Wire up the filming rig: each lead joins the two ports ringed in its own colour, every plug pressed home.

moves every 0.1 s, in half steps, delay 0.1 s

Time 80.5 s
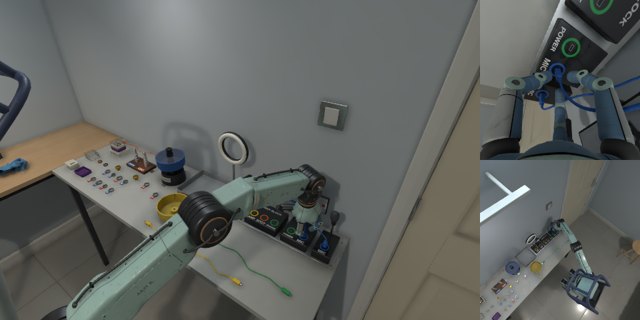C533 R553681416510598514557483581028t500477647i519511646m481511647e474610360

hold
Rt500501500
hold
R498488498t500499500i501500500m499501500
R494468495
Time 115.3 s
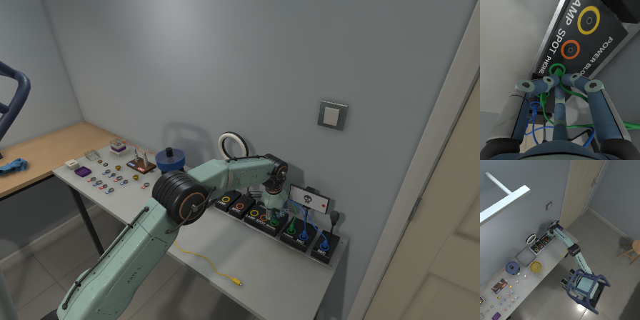C533 R528682434510598514556482581005t500490646i510505647m491505646e460599367

Rt500506497i489494494m510494495
Rt500507497i488494494m511494494
Rt500508496i487493493m512493493
Ri486493492m513493493
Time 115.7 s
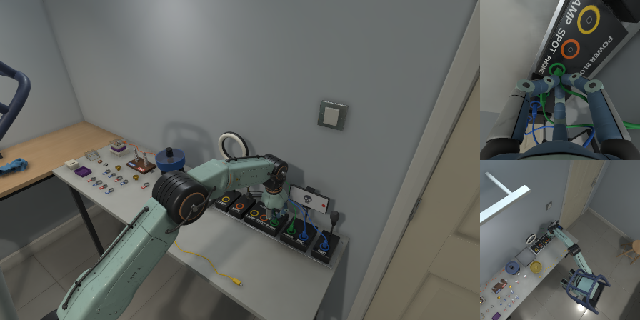C533 R528682434511598514556482581004t500491646i510505647m491505646e460599367

Rt500509495i485492491m514492492
R498508500t500510495i484491490m515491491
R498514500t500510494i483491489m516491490
R498518500t500511494i482490488m517490489
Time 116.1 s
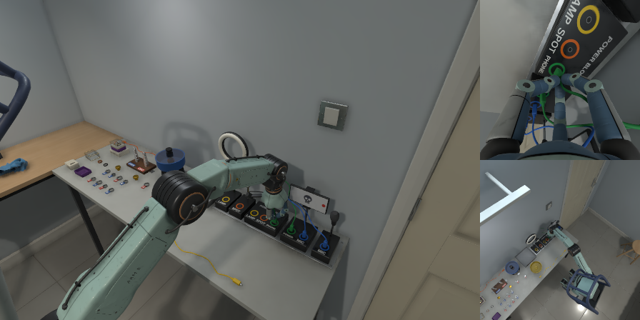C533 R528682434511598515556482581004t500492645i510505647m491505646e460599367

R498522498t500511493i481489487m518489488
R498526498t500512493i480489486m519489487
R498530498i479488486m520488486
R498534498t500513492i478488484m521488485
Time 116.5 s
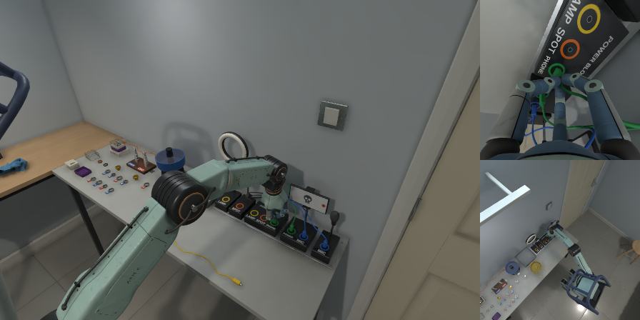C533 R528683434512598515556481581003t500493645i510505647m491505646e460599367

R496538500t500513492i477487484m522487484
R496538500t500514492i476487483m523487483
Ri475486483m524486483
R498528500t500515491i475485482m525486482
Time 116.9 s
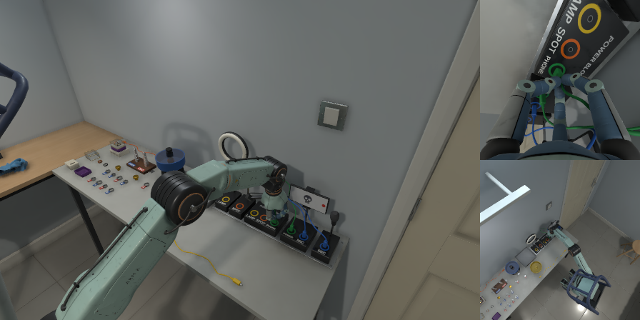C533 R528683434512598516556480580003t500494644i510506646m491505646e460599367

R498520500
R498512500t500508494i482490487m518490487
R496506500t500496499i496498496m503498496
R496504500t500487502i507504500m492504500
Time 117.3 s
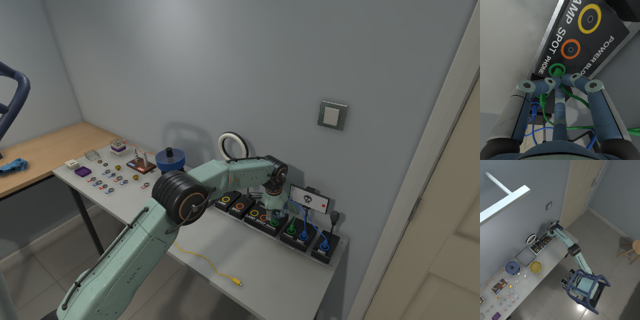C533 R528683434511598515556481581003t500493644i510506646m491505646e460599367

R498498500t500486503i509505501m490506501
R498490500t500489503i510505502m490506502
R498484498t500496501i505503501m495503501
Ri501501500m499501500
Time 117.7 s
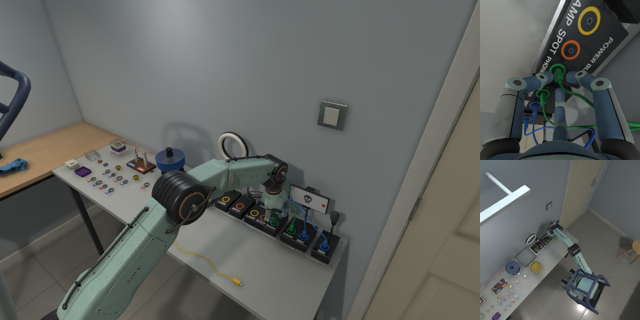C533 R527681434510598514556482581027t500478647i519511647m481511647e460599366

R500496500t500501500
hold
hold
R496478496t500499500i501500500m499500500
R487454492500502502500
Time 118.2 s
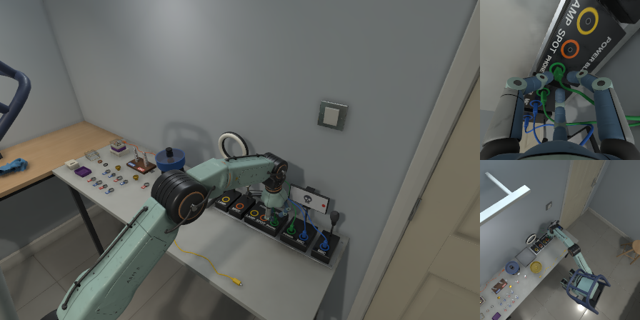C533 R527680434510598514556483581027t500479647i518511647m481511647e459598366

R459444489503506506500
R429450488509512513500
R405470487513522526500
R392492490518532536500
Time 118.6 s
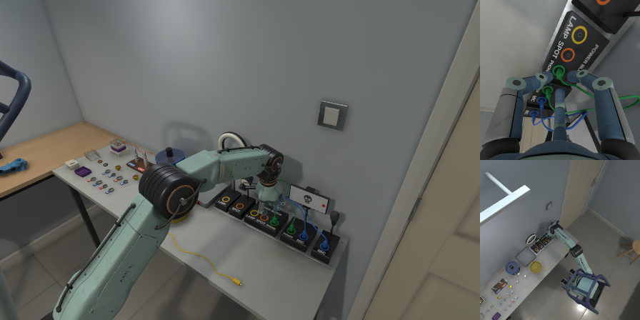C533 R519670432506598517561483578028t500478647i519511647m480511647e454589362

R392506492517540542500
R398510492515544544500
R408510491513546544500
R416510492513546544500
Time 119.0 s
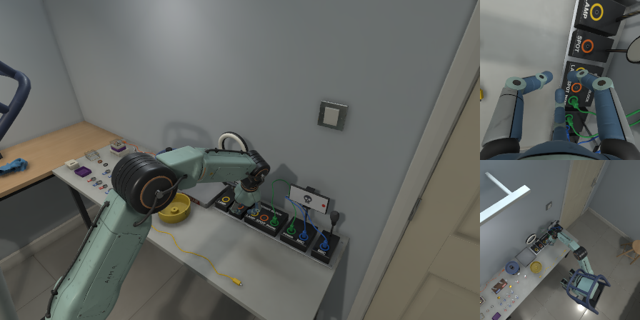C533 R493670430484593532586497552028t500478647i519511647m480511647e444577353

R418510493511548546500
R418510493507548545500
R420510495503548543500
R420510495503548543500
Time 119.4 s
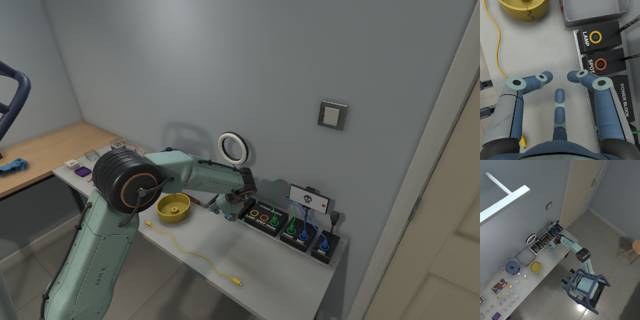C533 R474672429469583547595524519028t500478647i519511647m480511647e439572348

R420510493501548544500
R416510492499546544500
R414510494495544544500
R408510493493544545500
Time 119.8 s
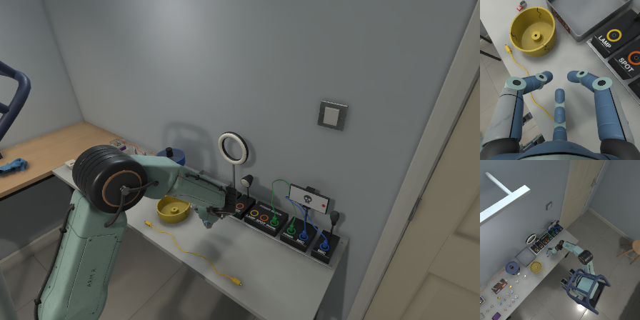C533 R456674428464572559583554486028t500478647i519511647m480511647e434569345

R400510494491542545500
R392510494489540545500
R386514493487534543500
R384516495488524537500
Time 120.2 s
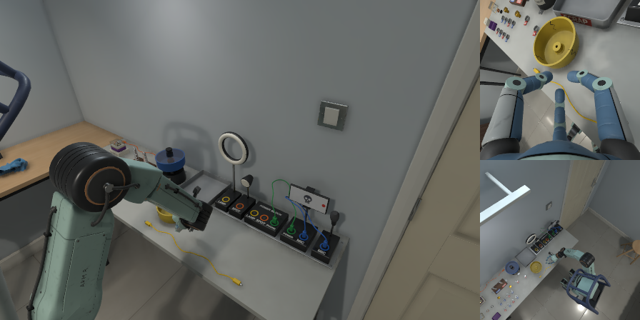C533 R436675427461565566556573461028t500478647i519511647m480511647e428566343

R394520498489512525500
R413526502492504515500
R443532506
R471530507
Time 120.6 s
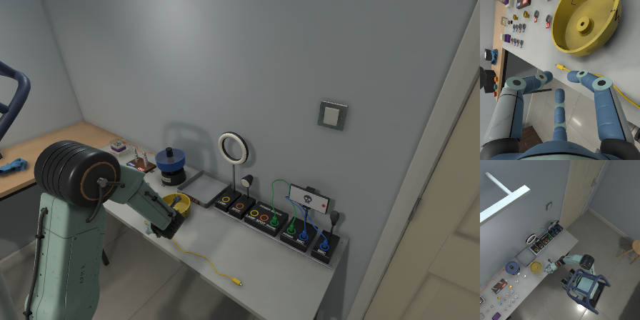C533 R413680427457562565535578449028t500478647i519511647m480511647e424566345

R489518505
hold
hold
hold
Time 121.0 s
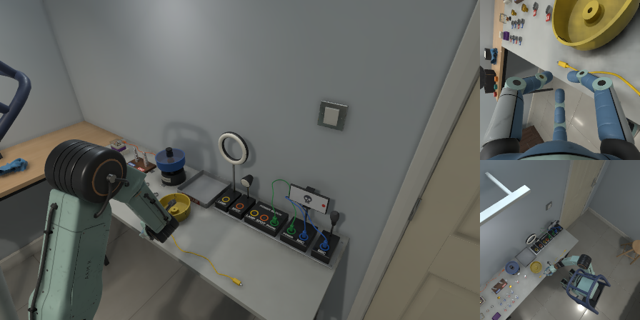C533 R409684428456562565535579449028t500478647i519511647m480511647e425568349

R500500502
R498502504
R490504515
R480508530
R471516545
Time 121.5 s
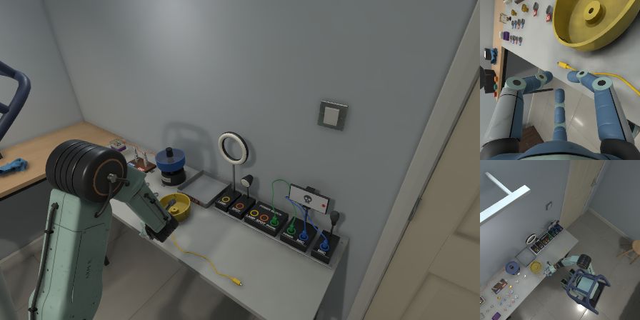C533 R409684429456562565535579449028t500478647i519511647m480511647e425568350

R466524550
R471540543
R480550530
R490546517
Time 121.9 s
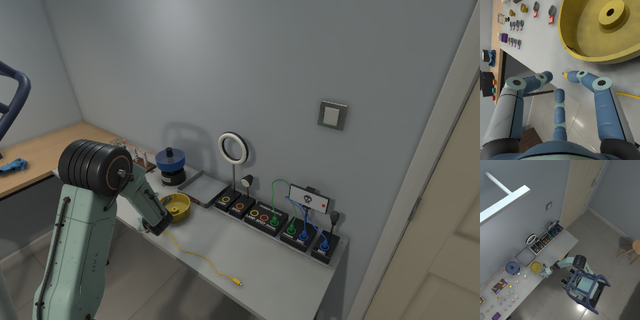C533 R402690439456562565535578449028t500478647i519511647m480511647e424573359

R495534506
R498520500
R500506500
hold
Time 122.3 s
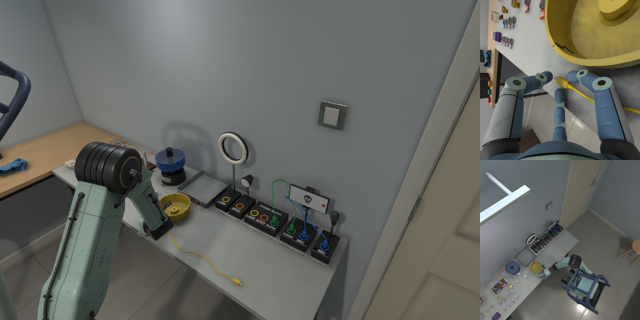C533 R401698441456562565535579449028t500478647i519510647m480510646e425578367

Ri500502500m500502500
R500502500
R500508500m500503501
R500516500t500506500i496500501m504500501
R500516502m504501501
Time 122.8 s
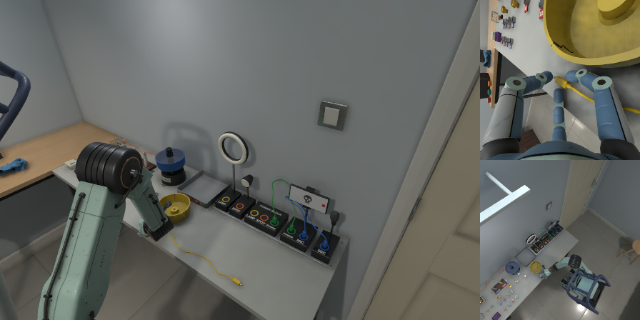C533 R401698441456562565535579449026t500478647i519508646m481507646e425579367

R500516504t500506500i496502501m504502501
R498514502t500506500i495503501m505503501
R498514502t500506500i496503502m505504502
Rt500506500i496504502m505504502
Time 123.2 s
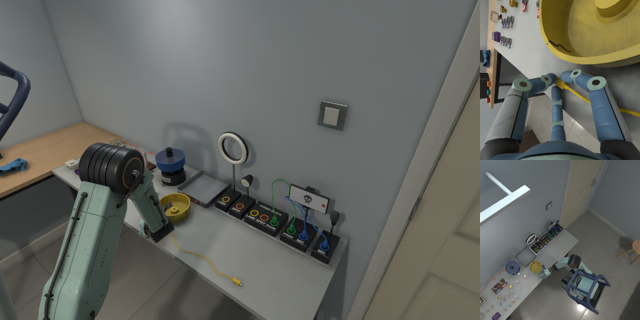C533 R401700441456561566535579449011t500487647i514501645m486501645e425580368

Rt500502499i499506501m501507501
Rt500507496i492503497m508503497
Rt500513492i484498492m516499492
Rt500517490i480496489m520496489
hold
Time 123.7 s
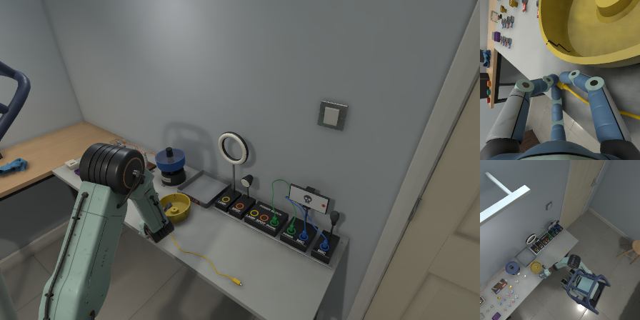C533 R401700441456561566535579450007t500490646i512500644m487500644e426580369

R500508500t500514492m519496490
R500506500
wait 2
R500504500
R500502500
R500496500
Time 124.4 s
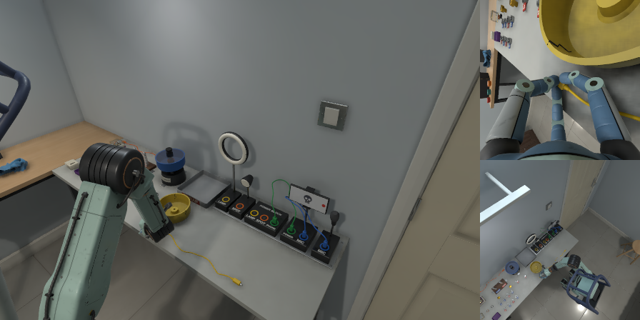C533 R401700441456561565535579449006t500491645i512501644m487501644e425580369

R500490498t500512494m520494489
R500482498t500509495i482493489m521494488
R500472500
R500466500t500507496i482491488m522493486
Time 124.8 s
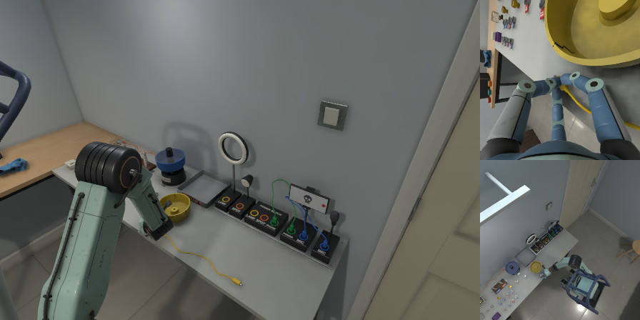C533 R401697441456562565535579449003t500495644i510503644m487502645e425578366

R500466500
R500480500
hold
Rt500506497m523494486
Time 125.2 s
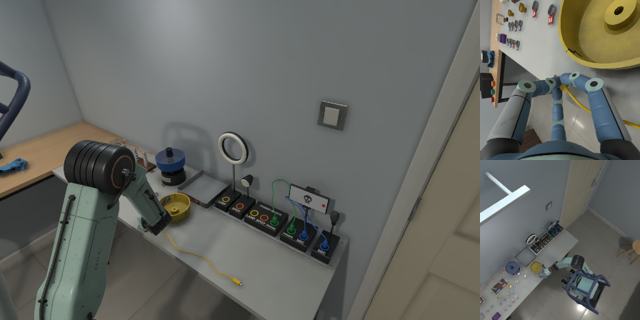C533 R401691441456562565535579449003t500495644i511502644m487502645e424575361

R500500500
R500496500
R502478500
R504456502
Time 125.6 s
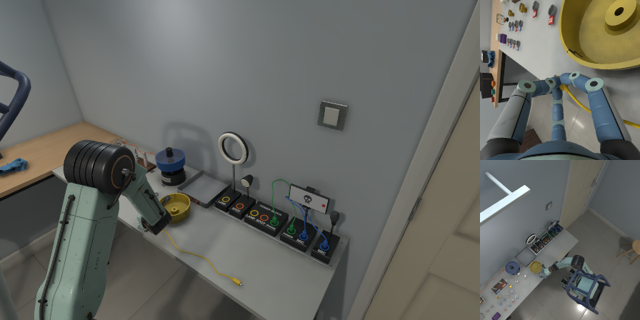C533 R401690441456562565535579449004t500494644i511502644m487502645e424574361

R511432507507492491500
R520418516516484480500
R533420524522476470500i481493488m523494486
R545428531523470460500t499505498
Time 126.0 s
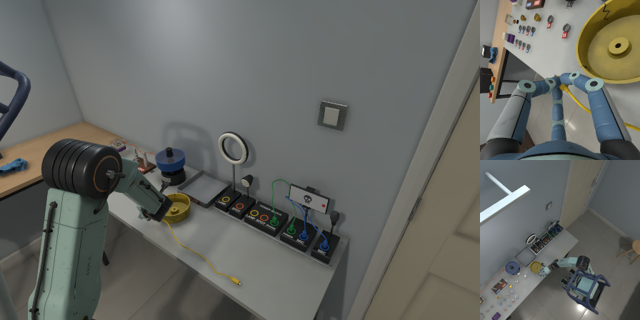C533 R405673444457561567551577462004t500494644i511502644m487502645e422567349

R555444532519468454500
R561458531518468452500
R563470527514468451500t499505497i480493487m524495485
R562476525512468449500
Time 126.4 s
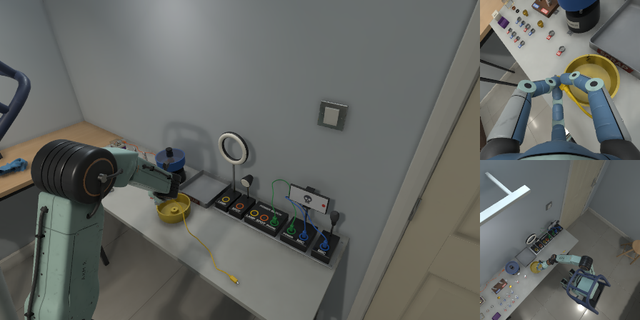C533 R418663451463567565581557488004t500494644i511502644m487502645e422566346

R562482525510470449500
R560488523508470449500
R560490521504470448500t499504498
R562490521504470448500t499504498
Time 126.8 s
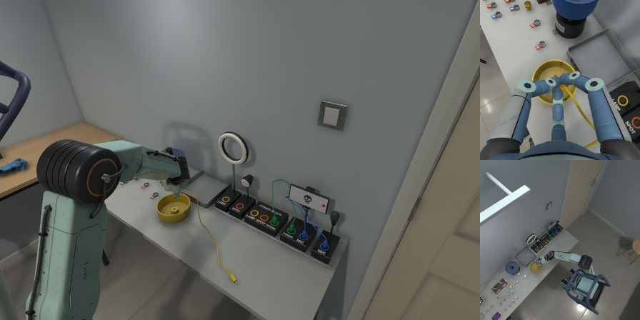C533 R430661455474574562596526509003t500494644i511502644m487502645e423567347

R564494519502470448500t499504498
R564498517500470448500t499504498
R565502516498470447500t499504498
R569508516496470447500t499504498
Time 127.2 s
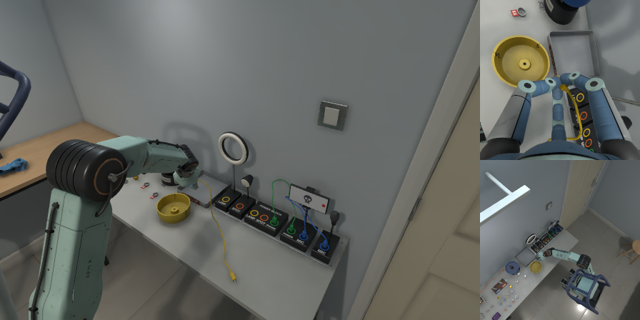C533 R447660460492581558592484535004t500494644i511502644m487502645e425569351

R573516514492470447500t499504498m525495485
R577522511490472448500t499504498
R581534511488472450500t499504498
R585546516487472452500t499504498
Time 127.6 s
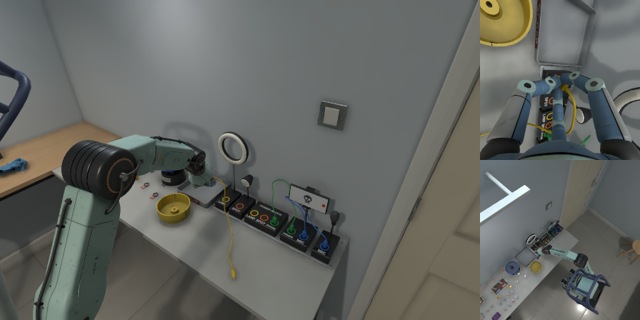C533 R464665462512584553570455556004t500494644i511502644m487502645e428573357

R574556521488480464500t499504498i479493487
R556560525492490481500
R534550520497496492500t499504498
R517538514t499504498m525496484
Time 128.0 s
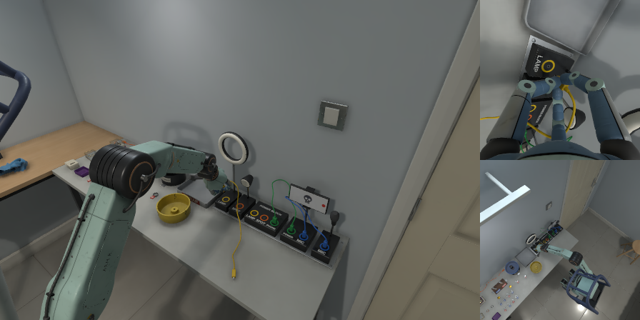C533 R477677467521585549555448566004t500494644i511502644m487502645e434581367

R505518509t499504498
R502506502t499504498
Rt499504498
Rt499504498
Rt499504498
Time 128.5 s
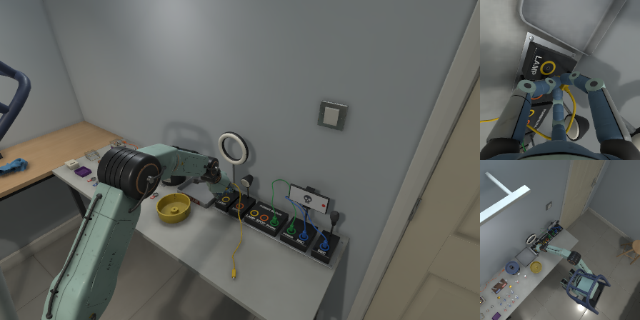C533 R478679468521584549555448566003t500494644i511502644m488502645e434583368

R498506500t499504498i479494486
R494516497498500498500t499504498
R493522495
R494522497498500498500t499504498i479494487
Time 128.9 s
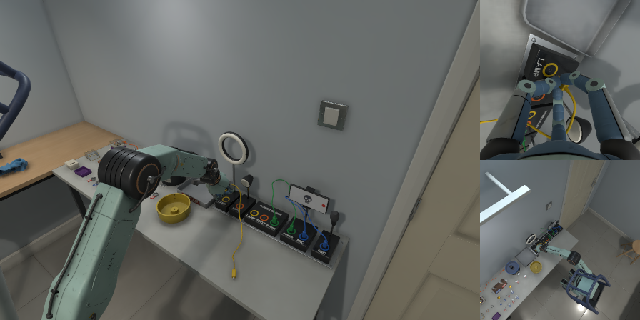C533 R477682468522585548554448566003t500494644i511502644m488502645e434583369

R498518498t499504498m525495484
R498514498t499504498
R500510500t499504498
R500510500
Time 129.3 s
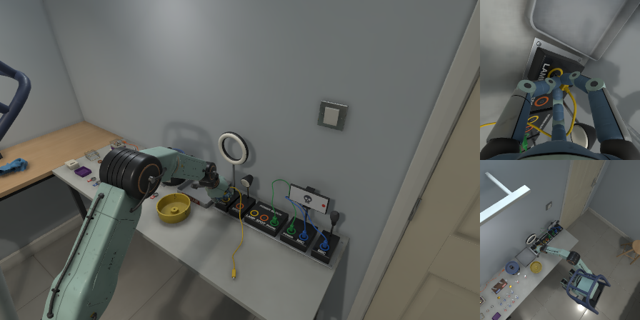C533 R477685467523585548554448566003t500494644i511502644m488502645e434584370

R502510500
R502512500t499504499
R502512502496500502500t499503499
R502510502489500507500t499503499
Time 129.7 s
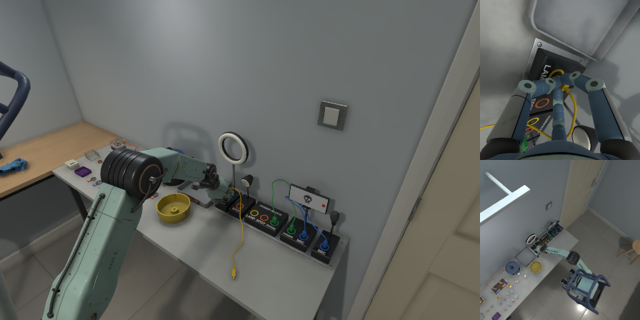C533 R477687467523585548554448566003t500495644i511503644m488503645e435585370

R502508504484500512500t499503498i479494487
R502510504480500516500t499503499
R502510504476500515500t499503499
R502510504474500517500t499502499
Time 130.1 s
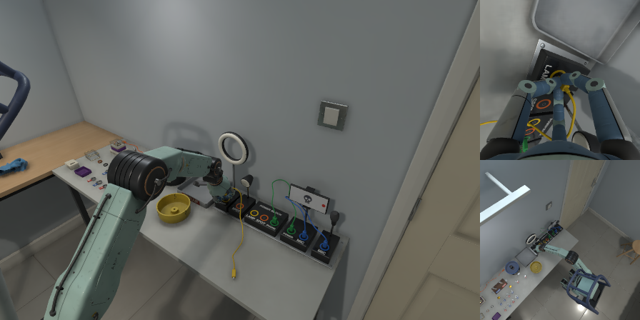C533 R477687467515591538558461572003t500495644i511502644m488504645e436588373

R500512504476500517500t499502499i478495487m524493484
R500512502480500514500t499502499
R498510502487500509500t500510494i481495490m519492490
R498510502493498505500
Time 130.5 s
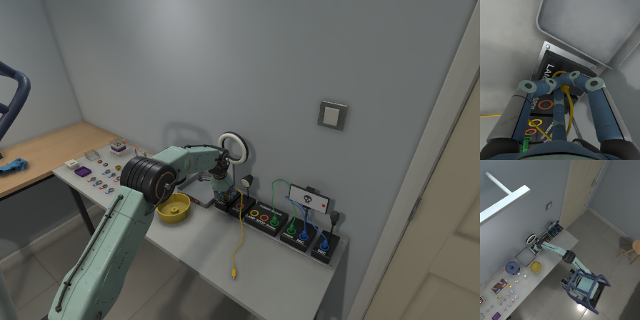C533 R477687468506597522561479576002t500496644i511501644m488504644e440597379

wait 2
R498512502
hold
R500516502
R500520502
